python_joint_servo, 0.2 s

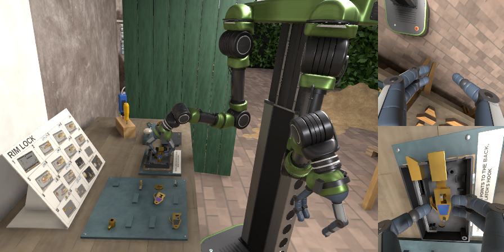R joints 0 -17 124 -22 -66 -149, 431 -264 31, 10 -4 -99, -87 48 -11, 34, tips 0 -26 129, 12 25 131, -12 26 131. L joints 36 1 137 -35 -110 -143, 325 468 182, 0 0 -100, -5 100 0, 43, tips 0 31 145, 12 -29 146, -12 -30 146. Torso joints 669. Base. Camera 859 735 616, -47 -80 -37, -87 48 6
right.servo_j([0.000, -0.297, 2.161, -0.384, -1.145, -2.608])
right.gripper.move(0.034)
right.move_thumb(0.000, -0.026, 0.129)
right.move_index(0.012, 0.025, 0.131)
right.move_middle(-0.012, 0.026, 0.131)
left.servo_j([0.622, 0.022, 2.386, -0.609, -1.916, -2.498])
left.gripper.move(0.043)
left.move_thumb(0.000, 0.031, 0.145)
left.move_index(0.012, -0.029, 0.146)
left.move_middle(-0.012, -0.030, 0.146)
torso.move(0.669)
base.move(0.000, 0.000, 0.000)

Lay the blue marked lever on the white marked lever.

right.servo_j([-0.001, -0.298, 2.161, -0.385, -1.143, -2.607])
right.gripper.move(0.037)
right.move_thumb(0.000, -0.027, 0.129)
right.move_index(0.012, 0.028, 0.131)
right.move_middle(-0.012, 0.027, 0.131)
left.move_middle(-0.012, -0.029, 0.146)
